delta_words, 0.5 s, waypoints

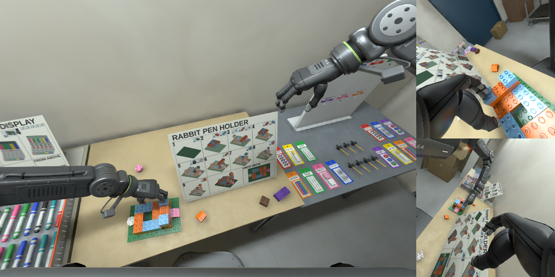R 218 280 322, 0 100 0, -100 0 6, 51, tips 13 8 105, 20 71 105, 6 71 105, -8 34 55, -18 33 50. L -194 604 195, -7 100 -1, -98 -7 -18, 50, tips 13 -7 105, 20 -70 106, 5 -70 105, -8 -34 55, -18 -33 50. Base. Head 0 52. Camera 702, 0 78 62, 100 0 0

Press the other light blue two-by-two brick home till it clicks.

R away 1 open 1t500500500i501501500m500500500r500500500l501500499 L left 2 up 19 tipnear 1 tipleft 1 open 7t500500500i501494500m501493502l500500500 B500500500 E501501
